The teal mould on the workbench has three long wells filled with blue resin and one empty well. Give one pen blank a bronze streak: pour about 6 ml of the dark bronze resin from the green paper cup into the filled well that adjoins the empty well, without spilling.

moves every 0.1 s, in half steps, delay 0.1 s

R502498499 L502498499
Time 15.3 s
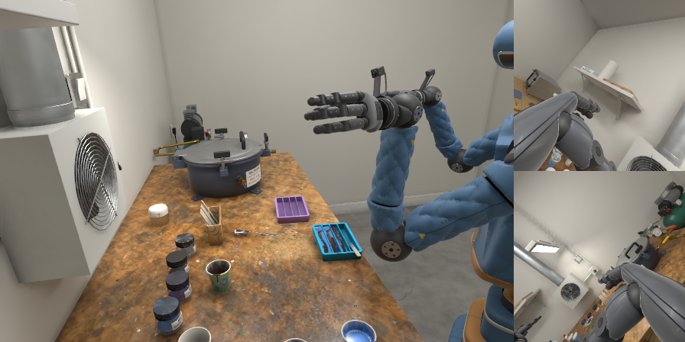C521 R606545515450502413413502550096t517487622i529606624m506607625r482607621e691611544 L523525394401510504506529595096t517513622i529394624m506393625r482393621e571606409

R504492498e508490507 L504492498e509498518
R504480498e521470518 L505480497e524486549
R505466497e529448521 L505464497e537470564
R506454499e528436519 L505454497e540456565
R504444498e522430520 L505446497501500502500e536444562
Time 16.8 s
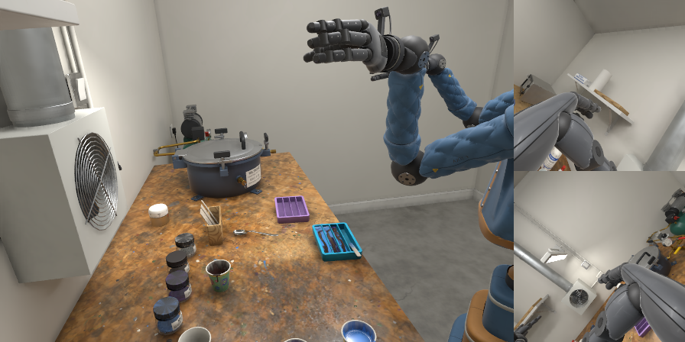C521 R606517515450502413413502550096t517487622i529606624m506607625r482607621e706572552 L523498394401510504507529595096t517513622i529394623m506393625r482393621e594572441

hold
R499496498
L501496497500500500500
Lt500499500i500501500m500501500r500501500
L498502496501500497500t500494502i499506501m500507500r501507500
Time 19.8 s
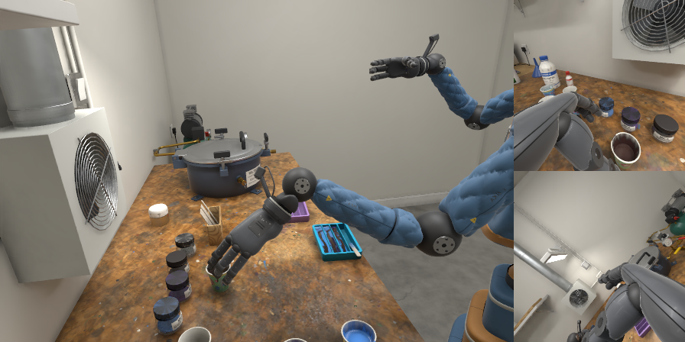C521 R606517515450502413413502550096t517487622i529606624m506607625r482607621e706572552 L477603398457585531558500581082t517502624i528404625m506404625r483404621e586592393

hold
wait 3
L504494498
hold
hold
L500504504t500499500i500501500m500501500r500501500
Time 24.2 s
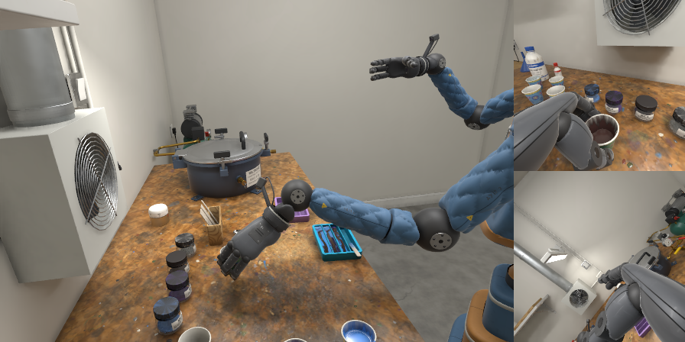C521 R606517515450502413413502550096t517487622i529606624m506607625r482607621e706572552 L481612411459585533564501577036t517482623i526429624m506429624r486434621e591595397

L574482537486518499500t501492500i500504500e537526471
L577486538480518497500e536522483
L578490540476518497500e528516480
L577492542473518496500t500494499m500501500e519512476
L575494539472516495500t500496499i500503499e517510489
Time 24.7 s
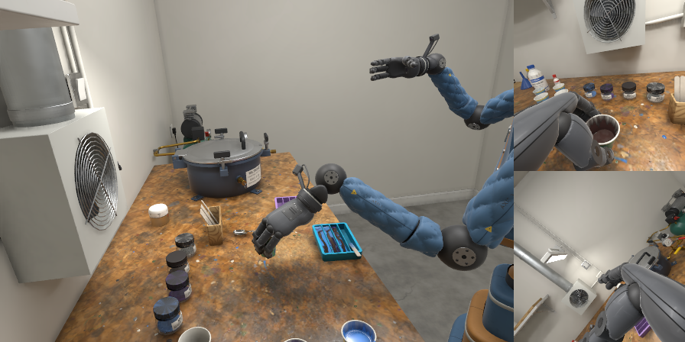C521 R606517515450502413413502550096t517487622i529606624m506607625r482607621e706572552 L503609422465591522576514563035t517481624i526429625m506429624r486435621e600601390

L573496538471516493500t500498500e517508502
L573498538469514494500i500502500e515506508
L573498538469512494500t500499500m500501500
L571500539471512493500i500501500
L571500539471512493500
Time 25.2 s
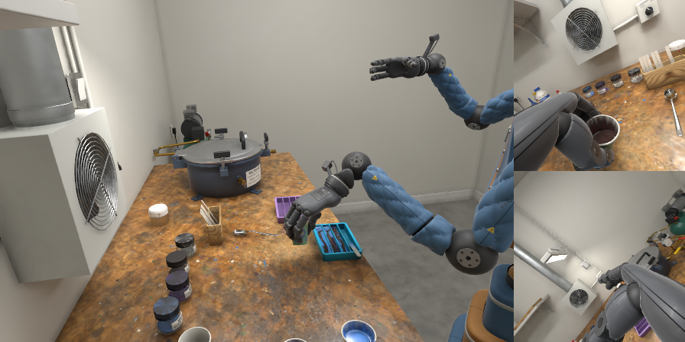C521 R606517515450502413413502550096t517487622i529606624m506607625r482607621e706572552 L523609432472596498584525547037t516483624i526429625m506429625r486435621e605603391

L573502538468510492500
L573504538468508492500
L573504538471508493500t500498500
L566504535476506493500i500501500
L556504529479502495500m500500499
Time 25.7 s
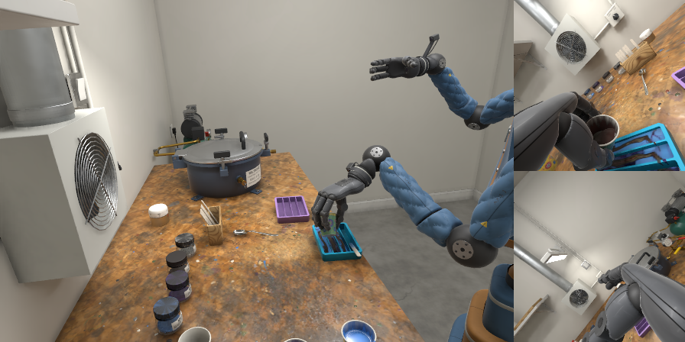C521 R606517515450502413413502550096t517487622i529606624m506607625r482607621e706572552 L543610442477594473589531532037t516483624i526429625m506429625r486435621e610604399

L538502520486500499500i500502500m500501500r500501500
L522502511493500499500
L511500503
Lr500501500
hold
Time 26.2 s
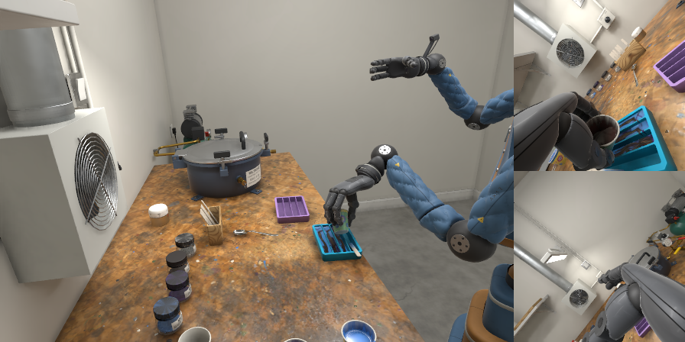C521 R606517515450502413413502550096t517487622i529606624m506607625r482607621e706572552 L549611445478592467590533530038t516483624i526429625m506429625r486436621e612604402

Lt501497500
hold
hold
L501498497
L500500496
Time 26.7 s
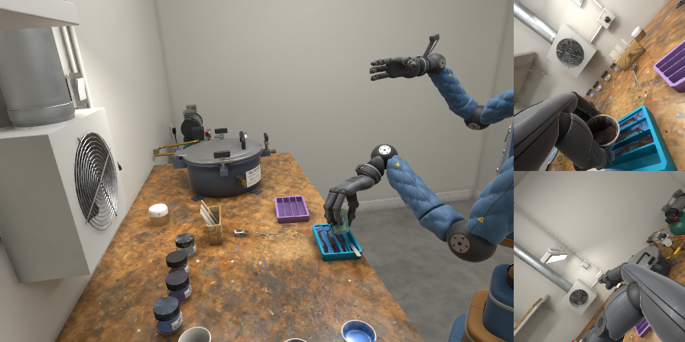C521 R606517515450502413413502550096t517487622i529606624m506607625r482607621e706572552 L549611445478592467590532530038t517483624i526429625m506429625r486436621e612604402

hold
hold
hold
hold
hold
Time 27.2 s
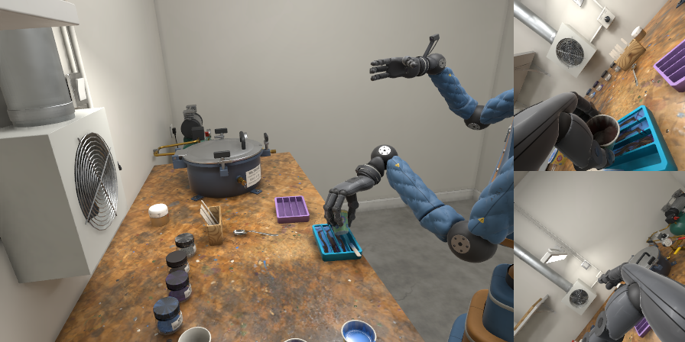C521 R606517515450502413413502550096t517487622i529606624m506607625r482607621e706572552 L549611445478592467590532530038t517483624i526429625m506429625r486436621e612604401

hold
hold
hold
L499496503487500498500
L499498507476500497500
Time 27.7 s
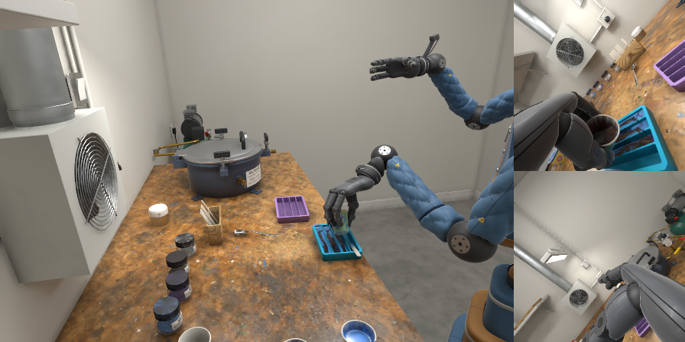C521 R606517515450502413413502550096t517487622i529606624m506607625r482607621e706572552 L549611445479590463590533529038t517483624i526429625m506429625r486436621e611604402

L498500508472500499500
L500502504474500498500e497492524
L502502499484500500500
L501500490493500499500
L501498486
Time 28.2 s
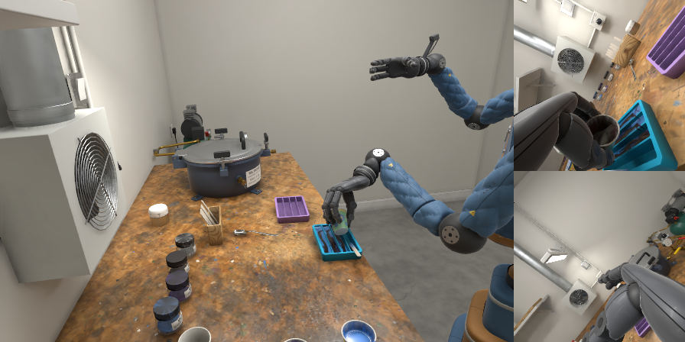C521 R606517515450502413413502550096t517487622i529606624m506607625r482607621e706572552 L548612445480582446590537522038t517483624i526429625m506429625r486436621e610602406

L501498486498500501500
L501498488496500500500
L501498488
L502500487497500499500
L502500487e507504496
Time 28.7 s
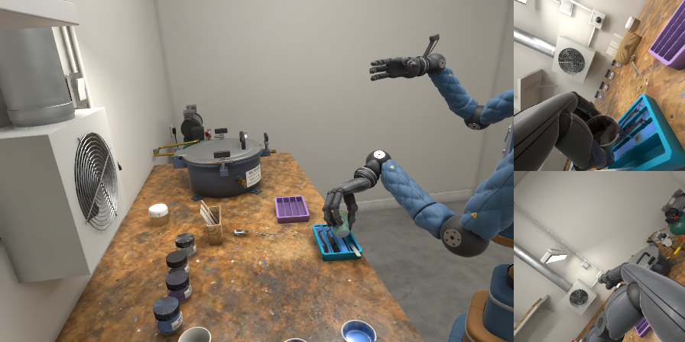C521 R606517515450502413413502550096t517487622i529606624m506607625r482607621e706572552 L548612442480580444590537521038t517483624i526429625m506429625r486436621e610603404

L501498488498500501500
L502498487496500502500
L502498487496500500500
L501498488
L501498488e508502498
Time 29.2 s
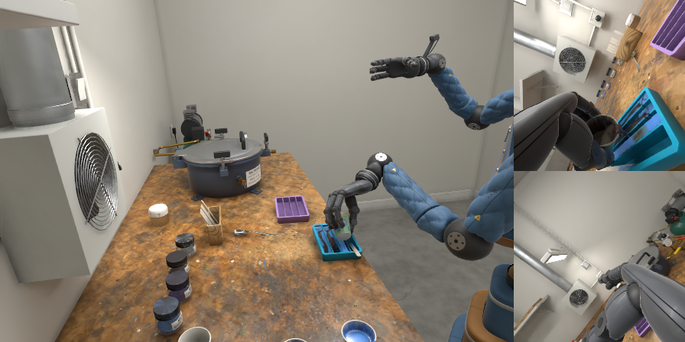C521 R606517515450502413413502550096t517487622i529606624m506607625r482607621e706572552 L549612439480579442590538520038t517483624i526429625m506429625r486436621e610604402

L501498486e513504500
L502498487e516506500
L502498487498500501500e513504500
L501498488e508502498
L501498486503500501500
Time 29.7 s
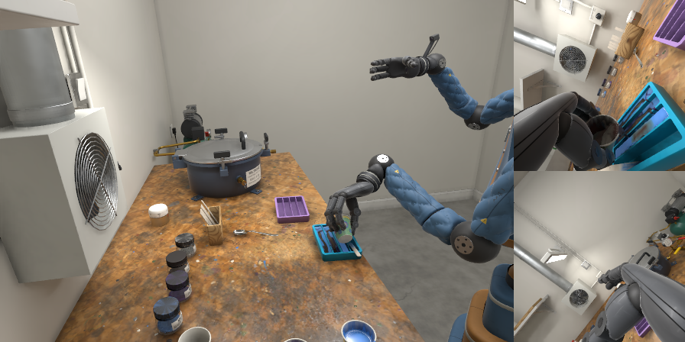C521 R606517515450502413413502550096t517487622i529606624m506607625r482607621e706571552 L548612436479578441590538520038t517483624i526429625m506429625r486436621e614605401

L502494483512500501500
L501490481523500501500
L500492484528500501500
L501492488528500501500
L502492492528500501500
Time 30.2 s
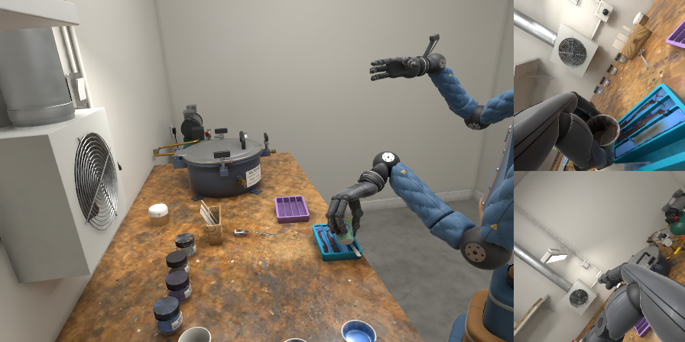C521 R606517515450502413413502550096t517487622i529606624m506607625r482607621e706572552 L549611433479589458590534527038t517483624i526429625m506429625r486436621e618607397

L502492495525500500500
L502496495516500500500
hold
hold
hold
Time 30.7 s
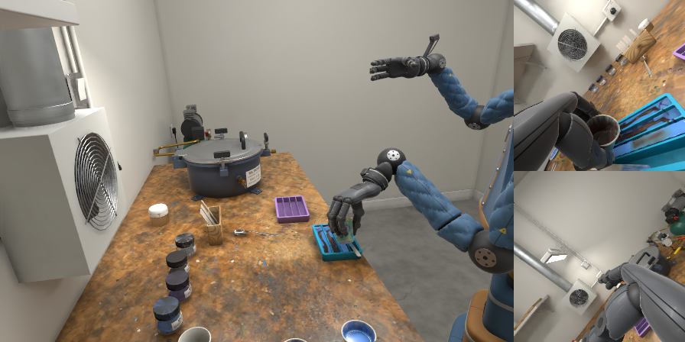C521 R606517515450502413413502550096t517487622i529606624m506607625r482607621e706572552 L549611432479593470590530531038t517483624i526429625m506429625r486436621e620607395

hold
hold
hold
hold
hold
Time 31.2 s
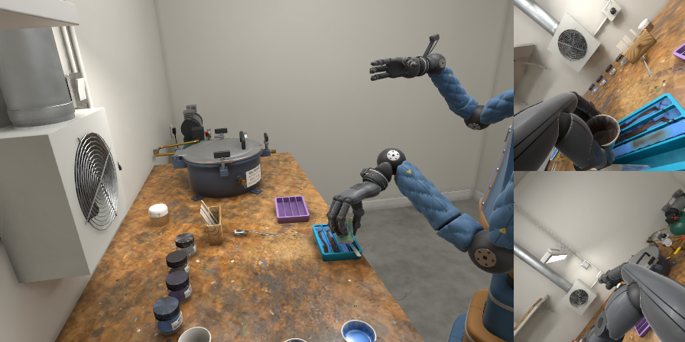C521 R606517515450502413413502550096t517487622i529606624m506607625r482607621e706572552 L549611432479593470590531531038t517483624i526429625m506429625r486436621e620607395

hold
L493496495503500501500
L482494492507498501500
L464492483513498502500
L447490477518498504500
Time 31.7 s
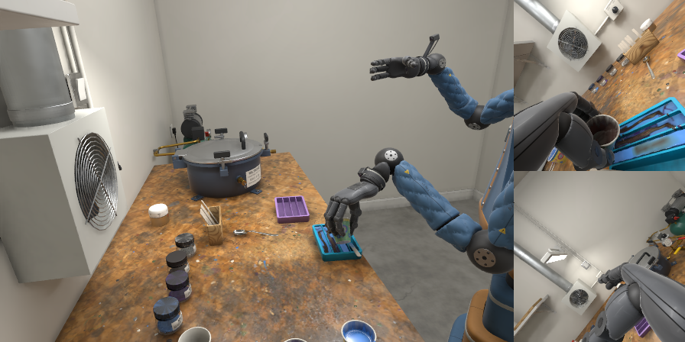C521 R606517515450502413413502550096t517487622i529606624m506607625r482607621e706572552 L544610431478594474590530533038t517483624i526429625m506429625r486436621e618607394

L435490472525494505500
L427492469531492506500e467494486
L426492467532492508500e455490467
L426492467532490508500e451486460
L426494467532488508500e461486473
